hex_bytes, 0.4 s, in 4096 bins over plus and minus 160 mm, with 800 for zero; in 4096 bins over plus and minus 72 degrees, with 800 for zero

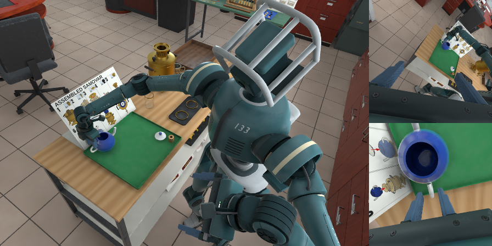R -404 960 746, 1 100 0, 84 0 -54, 32. L 54 523 248, -60 66 44, 26 -36 90, 110. Base. Camera 1056, 5 72 69, 100 -7 0

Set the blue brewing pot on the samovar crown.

7FB8009648017FF805B66800800800800800800000800800800
